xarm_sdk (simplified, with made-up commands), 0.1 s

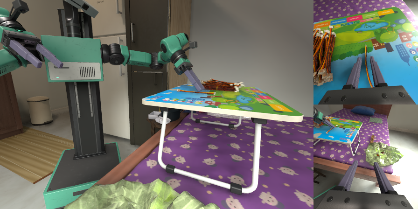R 459 -19 850, 50 65 -57, 79 -61 0, 50. L 455 494 762, 51 39 -77, 60 -80 0, 26. Camera 962 119 835, -91 33 -23, 34 94 0
right.set_servo_cartesian([458.5, -19.0, 850.3, 180.0, -55.0, 52.2])
right.set_gripper_position(531)
left.set_servo_cartesian([455.5, 494.0, 762.2, 179.7, -40.0, 37.2])
left.set_gripper_position(276)

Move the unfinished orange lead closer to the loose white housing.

right.set_servo_cartesian([458.6, -18.9, 850.1, 180.0, -55.0, 52.2])
left.set_servo_cartesian([455.8, 493.9, 757.0, 179.9, -39.9, 36.7])
